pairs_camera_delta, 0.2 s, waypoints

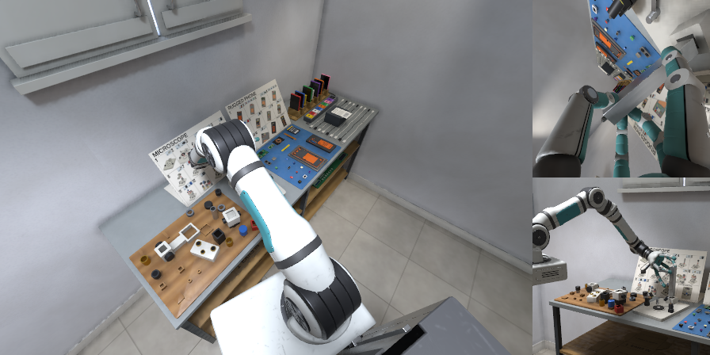R -95 -122 1041, 66 -19 73, -64 -66 40, 21, tips 0 -20 145, 89 -29 145, 10 15 145, -9 15 145, -89 -29 145. Base. Camera 904, 0 -66 -75

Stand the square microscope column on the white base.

position x=+0 y=+4 z=+3 rotation rx=+0.3 ry=-0.2 rz=+0.2 grip=-15 thumb thumb_x=+0 thumb_y=+35 thumb_z=-28 index index_x=+1 index_y=-1 index_z=+0 middle middle_x=-3 middle_y=-30 middle_z=-19 ring ring_x=+1 ring_y=-30 ring_z=-18 little little_x=-1 little_y=+0 little_z=+0 | base forward=+0 left=+0 turn_left=+0.0
